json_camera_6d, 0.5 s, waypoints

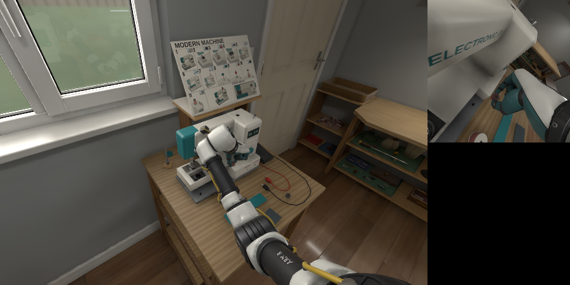R 84 82 813, -1 78 63, 68 -46 58, 8, tips 15 29 125, 16 60 126, 6 44 68, -10 41 61, -21 40 55. Base. Head -33 34. Camera 1415, 4 -79 -61
{"arm": {"position": [0.084, 0.082, 0.813], "rotation": [-0.738, -0.434, 0.517, 0.675, -0.458, 0.578], "gripper": 0.008, "thumb": [0.015, 0.029, 0.125], "index": [0.016, 0.060, 0.126], "middle": [0.006, 0.044, 0.068], "ring": [-0.010, 0.041, 0.061], "little": [-0.021, 0.040, 0.055]}, "base": [0.000, 0.000, 0.000], "head": [-0.574, 0.593]}

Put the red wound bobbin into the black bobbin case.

{"arm": {"position": [-0.027, 0.090, 0.791], "rotation": [-0.687, -0.467, 0.557, 0.727, -0.428, 0.538], "gripper": 0.000, "thumb": [0.015, 0.035, 0.124], "index": [0.017, 0.054, 0.124], "middle": [0.006, 0.044, 0.068], "ring": [-0.010, 0.041, 0.061], "little": [-0.020, 0.040, 0.056]}, "base": [0.000, 0.000, 0.000], "head": [-0.572, 0.593]}
